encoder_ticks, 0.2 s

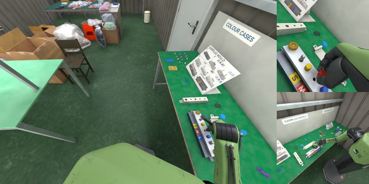R joints -4 27 127 -96 49, 419 -314 104, 0 0 -100, 76 -65 0, 11, tips 15 34 124, 24 59 125, 6 61 125, -10 43 56. Torso joints 746. Base. Camera 117 28 691, 54 23 -81, 39 -92 0
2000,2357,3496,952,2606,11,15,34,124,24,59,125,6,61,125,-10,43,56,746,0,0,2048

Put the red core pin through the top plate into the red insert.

1996,2354,3492,963,2601,0,16,43,122,23,54,123,6,57,123,-10,43,56,746,0,0,2048
